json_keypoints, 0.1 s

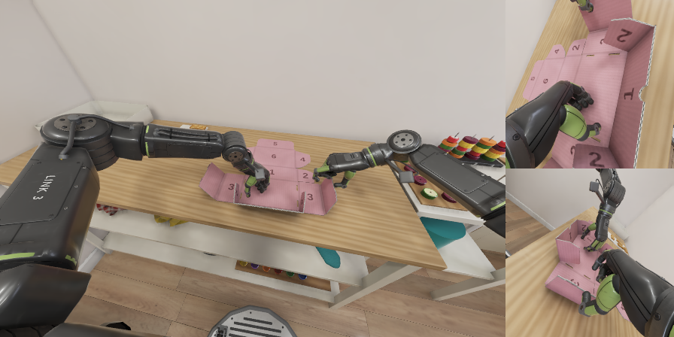R 502 -176 79, 1 25 -97, 3 97 25, 31, tips 16 17 107, 15 81 111, 6 44 74, -10 40 66, -21 39 59. L 485 56 23, -14 15 -98, -67 71 21, 41, tips 15 -19 124, 21 -75 125, 4 -76 126, -12 -76 122, -28 -78 109. Base. Head 8 43. Camera 100 11 496, 73 10 -68, 14 -99 0
{"right": {"points": [501.1, -206.9, 194.6, 501.1, -200.9, 72.1, 502.6, -151.9, 85.0], "thumb": [15.5, 16.5, 107.2], "index": [15.2, 80.7, 110.6], "middle": [6.2, 43.9, 74.3], "ring": [-9.7, 40.5, 66.1], "little": [-20.9, 39.3, 59.2]}, "left": {"points": [501.9, 37.9, 140.4, 464.4, 77.9, 29.4, 505.4, 34.2, 16.6], "thumb": [15.2, -18.9, 124.3], "index": [21.3, -74.7, 125.3], "middle": [4.1, -75.7, 125.5], "ring": [-12.5, -75.7, 121.8], "little": [-27.6, -77.6, 109.3]}, "base": [0.0, 0.0, 0.000], "head": [0.138, 0.750]}

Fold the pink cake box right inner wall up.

{"right": {"points": [503.5, -178.3, 190.8, 503.2, -171.1, 68.5, 504.7, -123.1, 81.4], "thumb": [15.5, 17.5, 108.2], "ring": [-9.8, 40.7, 66.1], "little": [-21.1, 39.3, 59.5]}, "left": {"points": [502.1, 37.4, 124.3, 457.2, 85.2, 17.0, 507.0, 32.4, -1.2], "thumb": [15.3, -18.8, 124.3], "index": [22.3, -100.7, 124.3], "middle": [4.1, -76.6, 125.6], "ring": [-12.5, -76.1, 121.7], "little": [-27.5, -77.4, 109.4]}, "head": [0.137, 0.750]}
